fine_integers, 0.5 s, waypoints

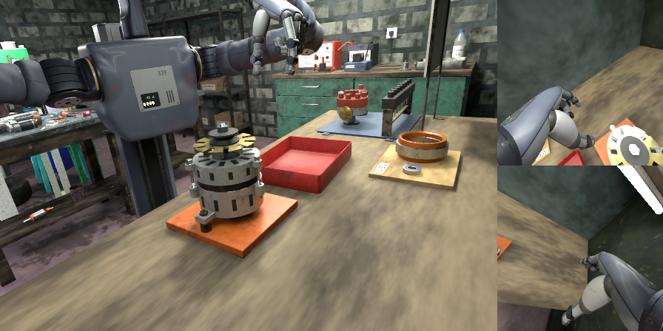R 452 -427 396, 0 0 -100, 100 0 0, 96, tips 15 -12 123, 21 106 124, 4 106 125, -13 107 122, -28 104 102. L 578 39 299, 6 -26 -96, -100 -9 -4, 44, tips 15 -6 125, 16 -86 126, 6 -43 74, -10 -40 66, -21 -39 59. Camera 1002 -344 345, -75 55 -37, 62 78 -9
45237,-42683,39628,22223,22201,20,9600,1493,-1205,12306,2111,10566,12424,395,10633,12532,-1255,10669,12162,-2815,10436,10223,57843,3944,29855,21846,-20124,3282,4390,1544,-584,12531,1556,-8620,12623,623,-4327,7381,-979,-4001,6594,-2144,-3882,5915

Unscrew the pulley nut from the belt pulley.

45255,-42741,39597,22357,22063,17,9600,1492,-1201,12307,2112,10562,12425,393,10631,12533,-1256,10666,12164,-2816,10434,10224,53901,3100,26021,20804,-17064,7140,4499,1476,-560,12414,1484,-8870,12501,624,-4349,7432,-975,-4043,6647,-2102,-3934,5966
